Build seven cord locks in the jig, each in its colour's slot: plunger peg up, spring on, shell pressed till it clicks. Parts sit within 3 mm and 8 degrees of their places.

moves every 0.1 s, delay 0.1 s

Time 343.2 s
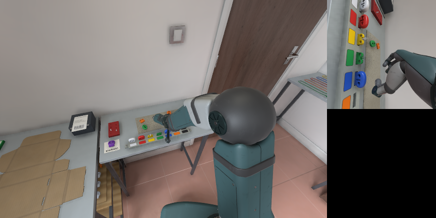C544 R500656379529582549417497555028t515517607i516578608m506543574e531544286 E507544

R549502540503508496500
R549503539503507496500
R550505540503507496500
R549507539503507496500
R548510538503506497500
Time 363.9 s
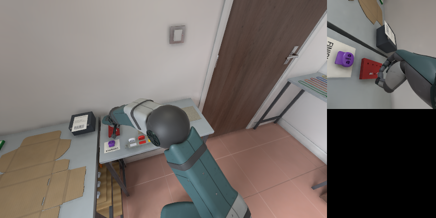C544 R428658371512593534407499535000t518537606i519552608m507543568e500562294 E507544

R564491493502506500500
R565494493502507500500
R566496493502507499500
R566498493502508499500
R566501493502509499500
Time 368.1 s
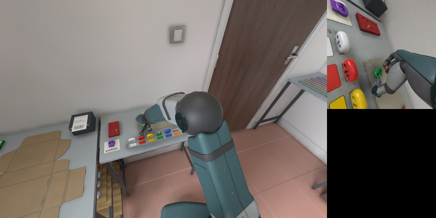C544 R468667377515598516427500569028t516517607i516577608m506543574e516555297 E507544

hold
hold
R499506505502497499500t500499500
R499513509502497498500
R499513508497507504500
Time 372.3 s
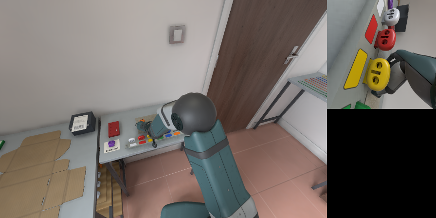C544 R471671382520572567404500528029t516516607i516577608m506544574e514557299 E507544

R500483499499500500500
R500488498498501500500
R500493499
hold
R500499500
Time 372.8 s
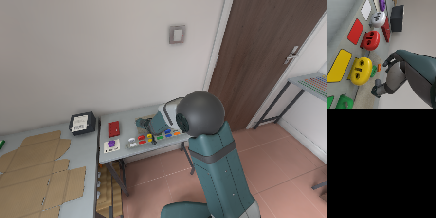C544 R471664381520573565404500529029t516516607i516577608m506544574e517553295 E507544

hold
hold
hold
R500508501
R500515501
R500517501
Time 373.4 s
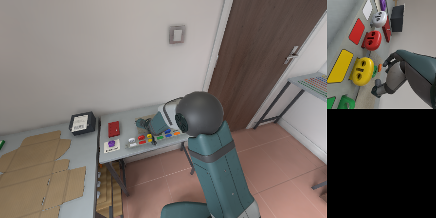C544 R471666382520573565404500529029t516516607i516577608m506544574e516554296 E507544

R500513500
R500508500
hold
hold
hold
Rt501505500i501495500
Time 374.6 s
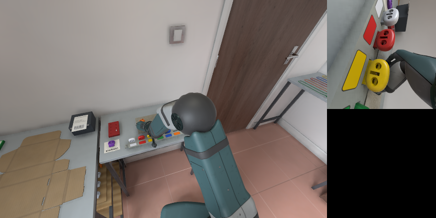C544 R471671382520573565404500529022t517520607i517571608m506544574e514557299 E507544

R500488500t500503499m500500497
R502486501492506504500t501503499i501497499m500500497
R504490502479517510500t500503499m500500497
R506495503471527515500m500500497
R507498503472533518500i500496499m500500497
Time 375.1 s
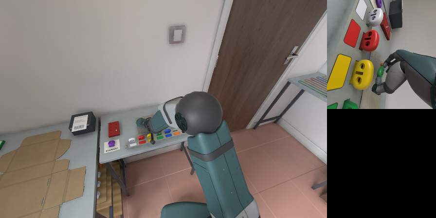C544 R471667382522583552408499540021t517521606i517571608m506544570e517555297 E507544

R507499503476536521500
R506500502480537522500
R506500501484538524500
R506500501488538526500
R506500502492537528500
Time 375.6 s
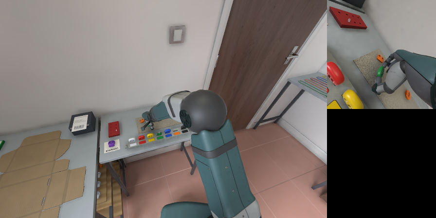C544 R474667381501600503452498588021t517522606i517571608m506544567e519555298 E507544

R507501501495536530500
R507502501499534532500
R507503501504531535500
R506505501506524532500
R505509500506516524500
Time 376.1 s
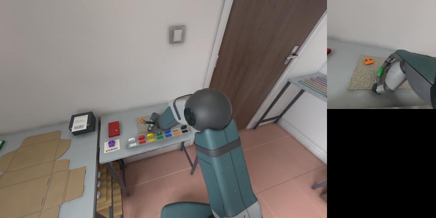C544 R475667382449585512516495599021t517522606i517571608m506544567e522555299 E507544

R503509500505508514500
R502505500502503506500
hold
R500500500
R500500500500500500500
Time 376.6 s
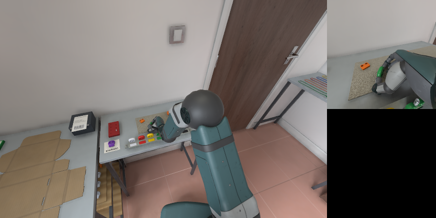C544 R476670382433570526532495595021t517522606i517571608m506544567e520559304 E507544

Rt500501500i500498500
R500500500t500499500i500499500
Rt500498500i500502500
Rt498496500i499504500
Rt497495501i499507500m500500502
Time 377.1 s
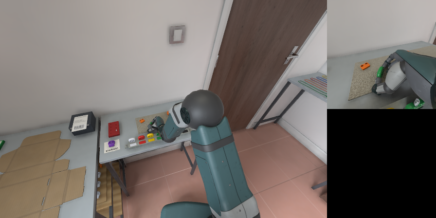C544 R476670382433570526532495595023t517520607i517572608m506544567e520559304 E507544

Rt499496500m500500504
Ri500503499m500500506
hold
R499497500498496493500m500500503
R499493501494488479500m500500502
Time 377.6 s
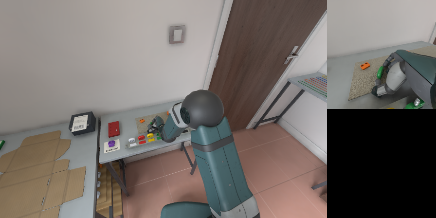C544 R476670382434570525532496595030t516516607i516578607m506544573e520559304 E507544

R499491502492480470500
R499493502493475468500
R498496501497472469500
R498497501500469471500
R498498501504468473500
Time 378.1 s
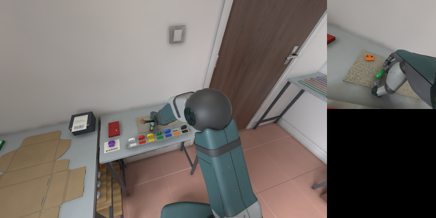C544 R477668382480598498483498598030t516516607i516578607m506544574e521554299 E507544

R498499501507467475500
R499499500506473481500
R499499500503486491500
hold
hold
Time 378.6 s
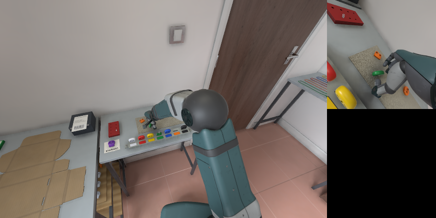C544 R477667383506600503448500586030t516516607i516578607m506544574e520555299 E507544

hold
R500500499506487492500t502512500i501489501
R499500498513473484500i501488501
R498501498518468481500i501489500
R499501498521469482500t501505499
R499503497525472484500t499495499i500499499m500500499
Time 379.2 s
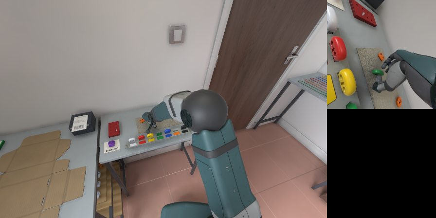C544 R477667383520595523425499566014t517526607i517567608m506544574e519555298 E507544

R499504496526475486500t499495500i500499500m499500500
R499503497517485491500t500499500m500500501
R500501499m500500501
Rt501504500
R501500500500500500500t500501499i500498499
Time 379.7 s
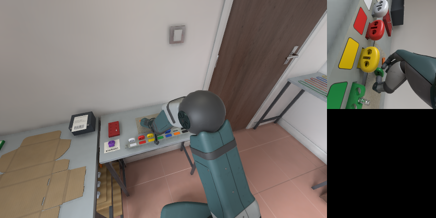C544 R477668383523577560407500536013t517527607i517565608m506544574e518554297 E507544

Rt500502499i501497499m500500497
R500500500t500501500i500499500m500500499
Rt500504501i500496501m500500501
Rt500504501i500496501m500500502
Rt500504500i500495500m500500501
Rt500504500i501495500
Ri501495500
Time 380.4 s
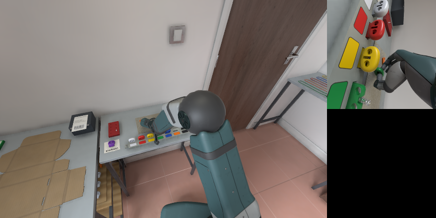C544 R477668383523577560407500536005t517532607i518560608m506543574e518555297 E507544

Rt500503500i501495500
Rt500499499i500499499
R500500500498501501500t501500498i500499498m500500498
R501501501489509505500m500500497
R501500502480517510500t500503499i500497499m500500497
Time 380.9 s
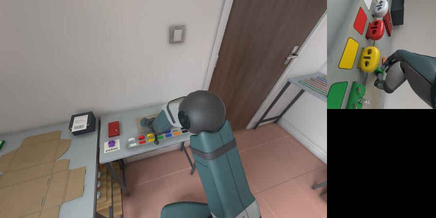C544 R477668383523577559407500537003t517532606i519557608m506543574e518554297 E507544

R501500502477523513500t500502500m500500497
R501500501479526515500
R501501500481528517500
R501501500484529517500m500500499
R501500501486530518500
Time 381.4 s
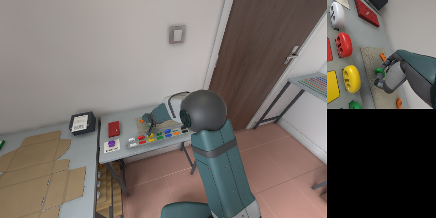C544 R477669382517597518430499571002t518533606i518557608m506544570e519555299 E507544

R501500501489530519500
R501500500491530520500
R501500499493530521500
R501500499496529522500
R501501500498526522500
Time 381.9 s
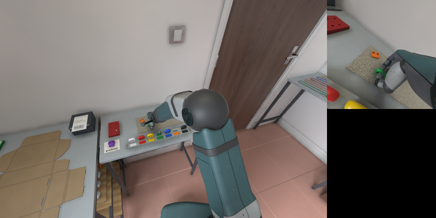C544 R476669381484599496478500597002t518533607i518557608m506544569e521555300 E507544

R501501500499516514500
hold
R501500500500501501500
hold
hold
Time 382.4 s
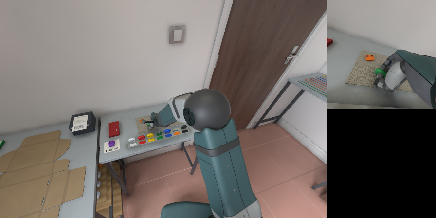C544 R476669381463593501503500600002t518533607i518557608m506544569e521555299 E507544

R500500500t500502499
R500499500t500504498i501495497m500500498
R500495500i501494497m500500497
R501489499500499499500t500505498m500500497
R506479494501497497500m500500497
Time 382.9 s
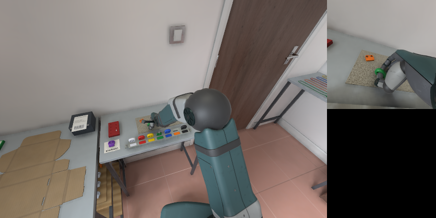C544 R476668381463593501503500600001t518534606i518557608m507544568e522554299 E507544

R513471486502494494500
R525473472503488488500i501494497m500501498
R534481462505482483500
R531492465505483484500
R523501475504487488500m500501498
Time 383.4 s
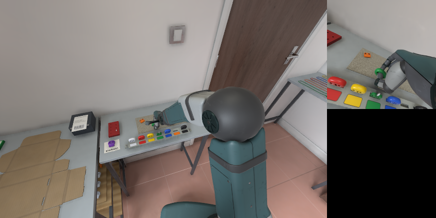C544 R488656369482598502482495598002t518534607i518556608m507544564e530543283 E507544

R512505488502493493500
R504504496
hold
hold
hold
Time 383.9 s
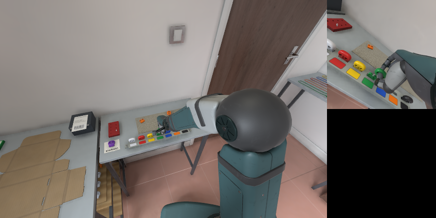C544 R493658364490599503473494596002t518534607i518556608m507545562e531542281 E507544

R496502499500499500500
R493504498501497499500
R494506499
R498507499
R499508500
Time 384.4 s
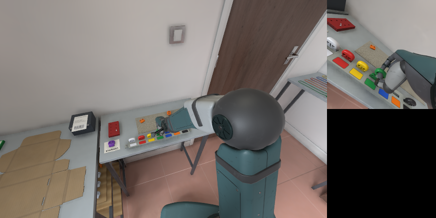C544 R491660364490599504470494595002t518534607i518556608m507545562e530542282 E507544

R499508500
R499508500500500500500
R499508499
R499508499
R500507500
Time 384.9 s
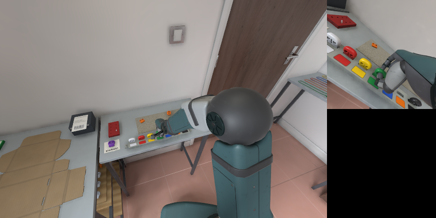C544 R490664363490599504470494595002t518534607i518556608m507545562e529544285 E507544

R500506500
R500505500
hold
R500504500
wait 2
R500500501
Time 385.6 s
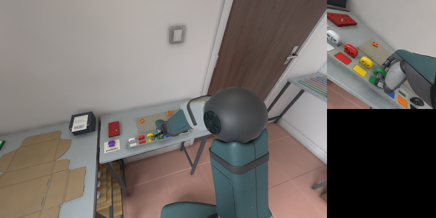C544 R490666364490599504470493595002t518534606i518557608m507545562e528545287 E507544

hold
hold
R500501500
R500500500
hold
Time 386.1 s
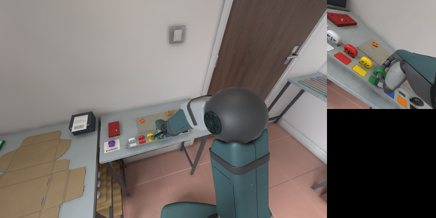C544 R490665364490599504470494595002t518534607i518556608m507545562e528545287 E507544

hold
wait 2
R500503500t500502499i501497499
R500504500500501501500t501500500i500499500
R500504500t500498500i500502500
R500502500500500500500t500495501i499504500
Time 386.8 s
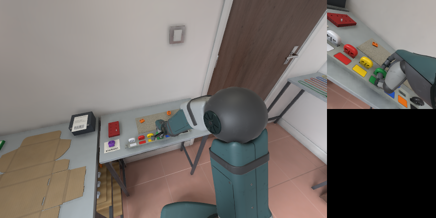C544 R490666364489599504471493595002t518533606i519557608m507545562e528545287 E507544

R500493500500499499500t498489500i498513499m500499503
R498484501500498499500t498488500i498515499m500499506
R489483509500495497500t499493500i499510499m500500507
R478488519500491495500t500499500m500500506
R465495529501486492500m500500505
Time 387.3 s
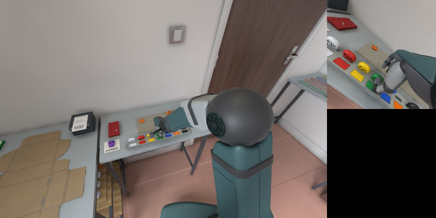C544 R487661366493600504466494594022t517521607i517571607m507545568e529544285 E507544

R456499536502482490500m500499505
R452504538503481489500
R453510538504481490500
R462517530504485493500
R473520521503490495500
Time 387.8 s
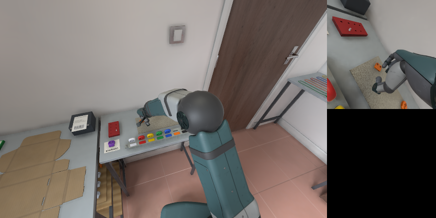C544 R466663385509599508438500578020t517523607i517571607m507544574e517555298 E507544

R486514510502495498500
R495506503
hold
hold
R499504506
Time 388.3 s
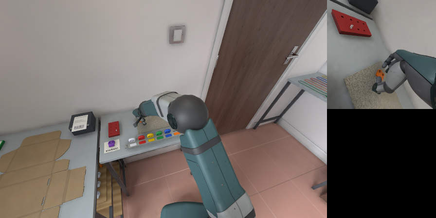C544 R460668389512599511433500574020t517523607i517571607m507544574e512562304 E507544

R499509511500501500500
R500511509
R501510503
R501506500
hold
